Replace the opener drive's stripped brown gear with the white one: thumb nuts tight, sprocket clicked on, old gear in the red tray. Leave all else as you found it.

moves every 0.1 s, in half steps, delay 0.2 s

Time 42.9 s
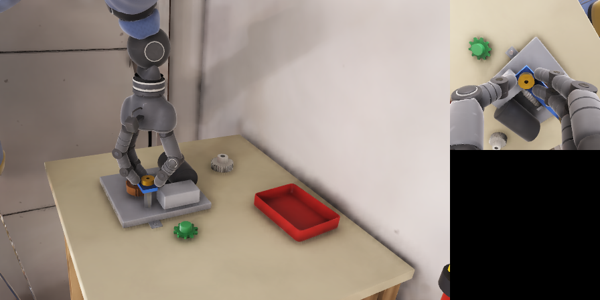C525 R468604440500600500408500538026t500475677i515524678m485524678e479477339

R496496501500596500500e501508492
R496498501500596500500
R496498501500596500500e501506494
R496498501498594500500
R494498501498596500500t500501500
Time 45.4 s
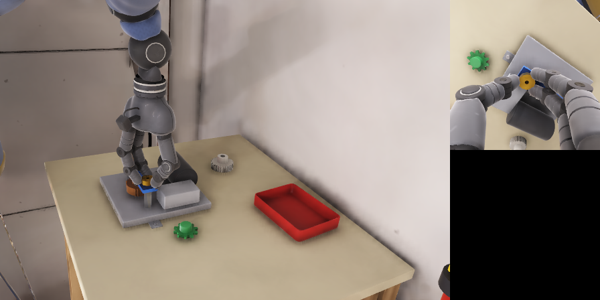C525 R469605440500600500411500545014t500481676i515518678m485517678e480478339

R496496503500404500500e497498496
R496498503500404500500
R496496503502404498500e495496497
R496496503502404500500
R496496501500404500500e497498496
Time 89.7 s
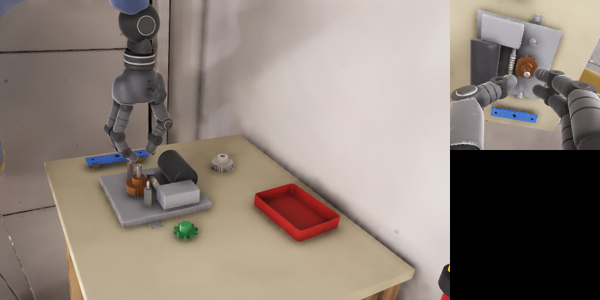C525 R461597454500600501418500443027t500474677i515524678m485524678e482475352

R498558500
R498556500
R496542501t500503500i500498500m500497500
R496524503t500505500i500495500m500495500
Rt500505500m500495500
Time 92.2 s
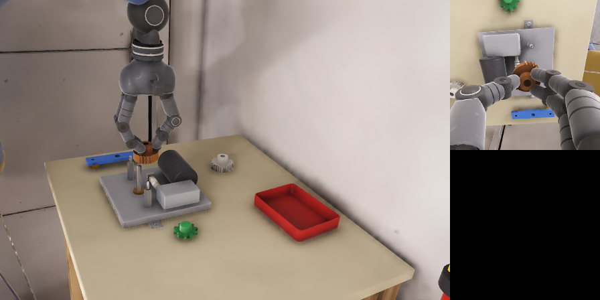C525 R467592453500600501405500467016t500481676i515518677m485520678e480473349

R613498493500560498500e492492491
R615498493499560496500e490484500
R619496492499562496500e503502504
R620498490500562498500e513520504
R618500490500560498500e518524509
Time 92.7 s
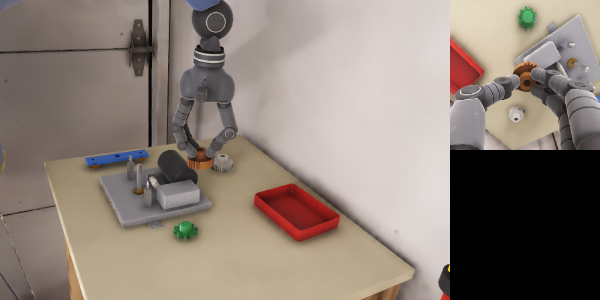C525 R498592451499600500402499522016t500481676i515518677m485520678e480475346

R616510491500560498500e523530516
R617520493499560496500e528538521
R614538491497556496500e533548526
R608554492497552496500e538554530
R589552496499540496500e533550526
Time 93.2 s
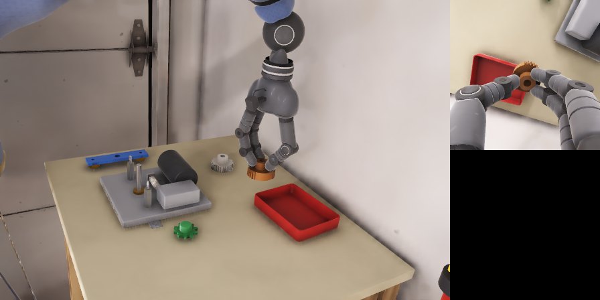C525 R531595448499600500430499571016t500481676i515518677m485520678e486482350

R562538497499526496500e522536518
R534520498499514496500m500487495
R511504502
hold
hold
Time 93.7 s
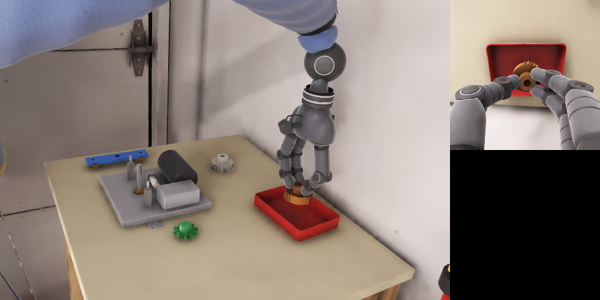C525 R549606446499600500452500588016t500481676i515518677m485520678e492492356

hold
hold
R498508500
R496518501
R496534503
R498544502
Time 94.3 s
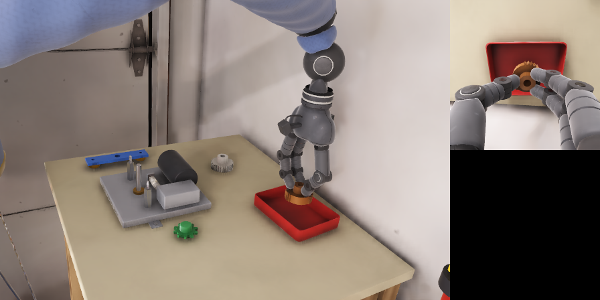C525 R549607446500600500451500587015t500481676i515518677m485520678e493492356

R498540500
R498524500t500509497i500494499m500490497
R496508501t500503499i500498500m500497499
R496502503t500499500i500501500m500501500
Rt500498500i500502500m500502500
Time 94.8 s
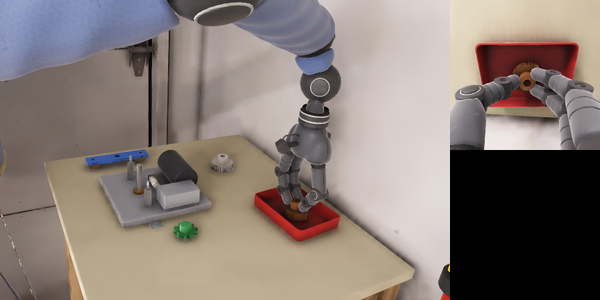C525 R549616446500600500451500587016t500481676i515518677m485519678e495498356

Rt500498500i500504500m500503500
Rt500498500
Rt500498500m500503500
R496498501t500498500
R496486501t500498500e498494500
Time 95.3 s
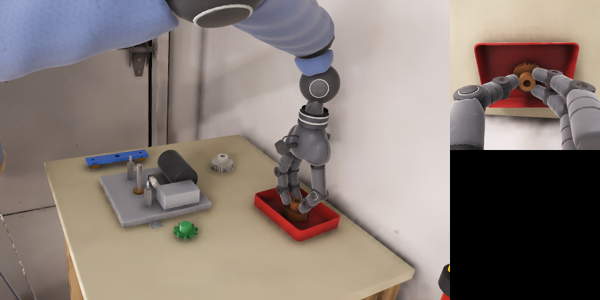C525 R549617446500600500451500587020t500478676i515521677m485522677e495498356

R496474501t500498500m500502501e494486501
R496464503500496500500
R495464505500488500500i500501500
R485476519500472500500t500499501i500502501
R470492538500456500500m500499500
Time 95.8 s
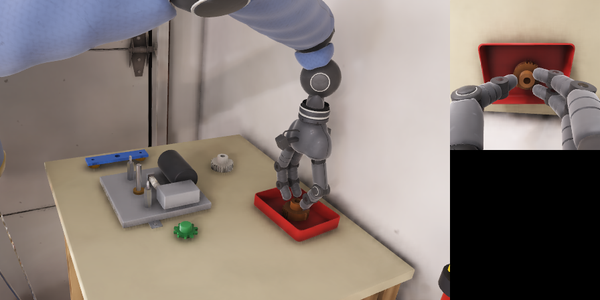C525 R549611446500600500449500586025t500476676i515522677m485525678e493494356

R451498562500440500500e500482545
R434496581500430500500e498476557
R425494591500426500500e500478565
R426498593500426500500e499480569
R426498593500426500500e497482574
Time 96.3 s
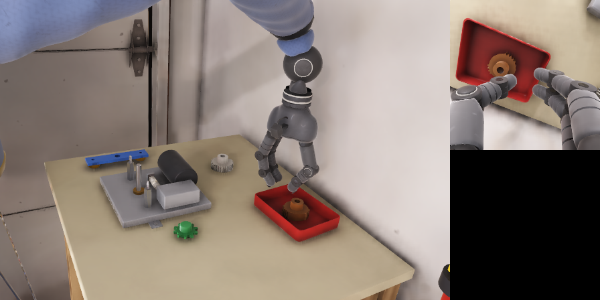C525 R539610459500600500417500556026t500475677i515524678m485524678e493489365

R424496594500426502500e494482576
R424496595502428502500e492482577
R426498593502428502500e488482579
R436498581502438500500
R449496564502452500500
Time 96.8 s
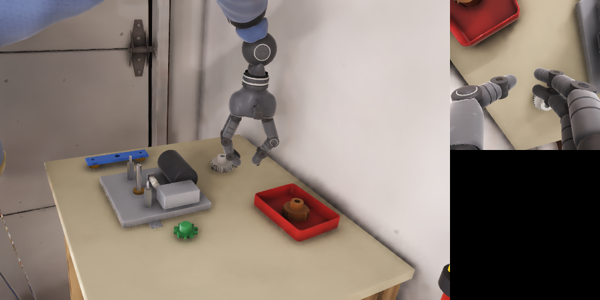C525 R517610487500600500402500483026t500475677i515524678m485524678e490481390

R467496539502470500500
R485498517500486500500
R495498505500494502500
hold
hold
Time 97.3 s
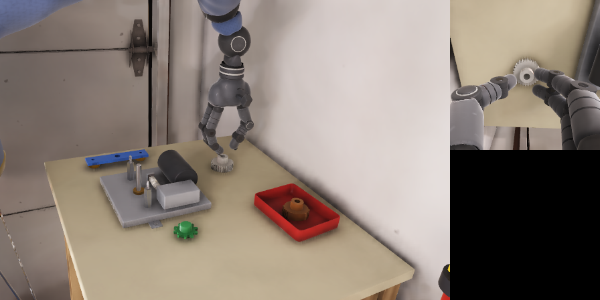C525 R508610498500600500412500452026t500475677i515524678m485524678e488479398

hold
R496508503
R496518503
R496530503
R496534501
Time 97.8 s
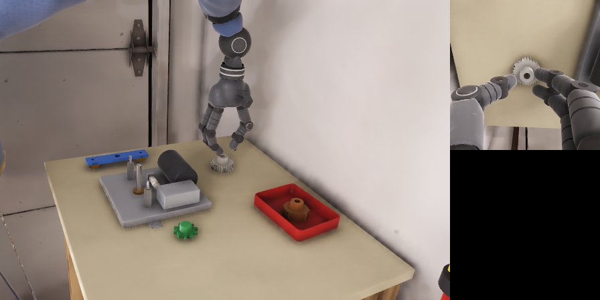C525 R508611499499600500413500451026t500475677i515524678m485524678e488480399

R496526501
R498510500t500504500i500495500m500496500
R498500502t500505500m500495500
Rt500505500i500494500m500495500
Rt500501500i500499500m500499500
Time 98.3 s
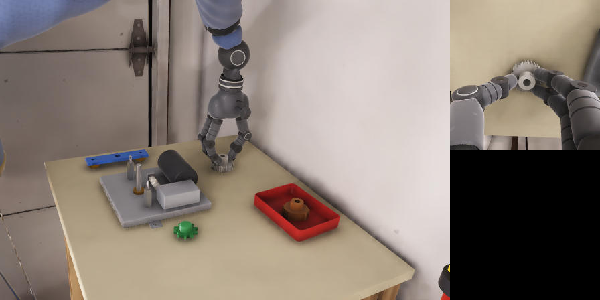C525 R507618498499600500413499452023t500477677i515522678m485522678e491484400

R498500500t500506498i500496498m500496498
Ri500496498
Rt500507497i500494498m500494498
Rt500507497i500494498m500494498
Rt500508497i500493498m500493498
R498496502
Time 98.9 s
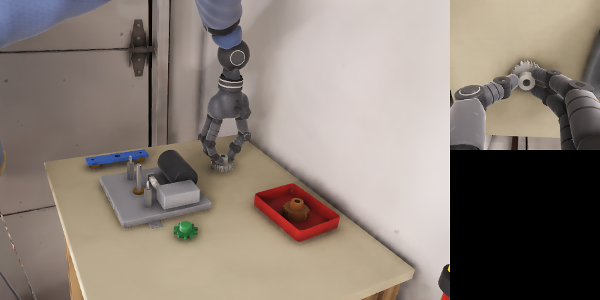C525 R507618499500600500413500451018t500479676i515520678m485520678e491484399

R496484501t500509497i500492498m500492498
R491468496e491480494
R474442480t500511496i500492497m500491497e481460473
R456422461
R436414439t500512496i500491497m500491497
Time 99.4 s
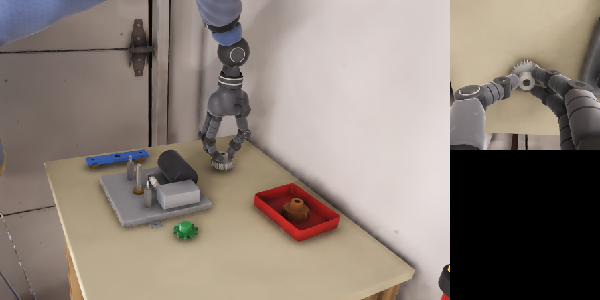C525 R507615498500600500413500451017t500479676i515519678m485519678e490482399

R421422425t500513496i500490497m500490497
R414444418t500514495e472460414
R412468419i500489496m500489496e477472419
R410488419e481484422
R412496419e484492424
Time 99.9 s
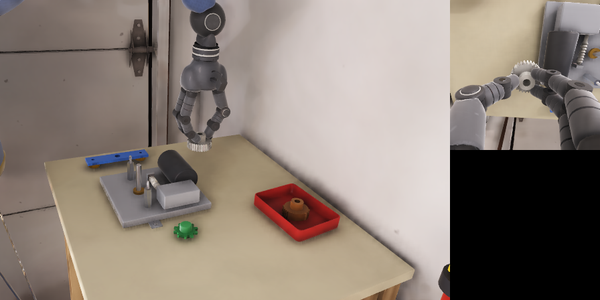C525 R490596481501600501413501452016t500480676i515519678m485519678e482468378

R414500418e484496428
R419498424e485496432
R434498441e488500447
R452498460
R474500480
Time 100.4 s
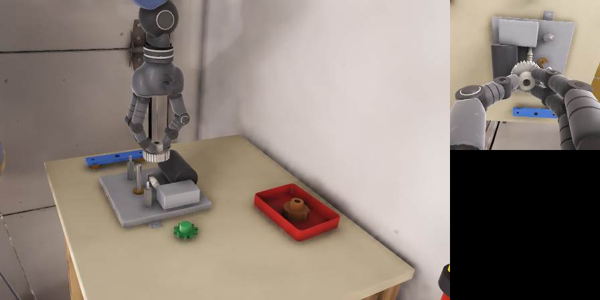C525 R467594459501600501413501452016t500480676i515519678m485519678e476464358

hold
R498498500
hold
hold
hold
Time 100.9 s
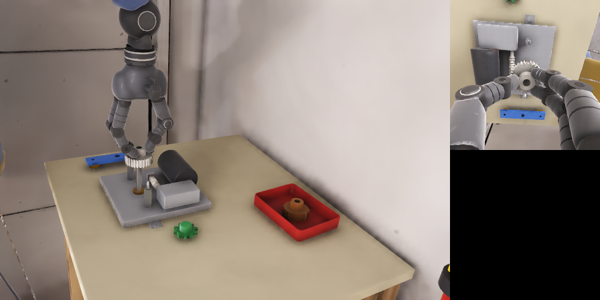C525 R461595454500600500413500452016t500480676i515519678m485519678e475464354

R496500503
R496502501
R496504501
R498506500
R498508502
R498508502
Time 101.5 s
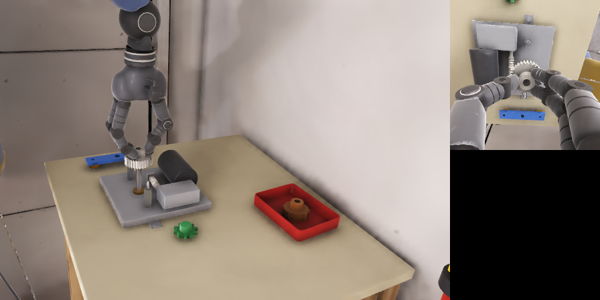C525 R461595453500600500413500452016t500480676i515519678m485519678e475464354

R496510503
R496510501
R498510500
R498508500
R498508502
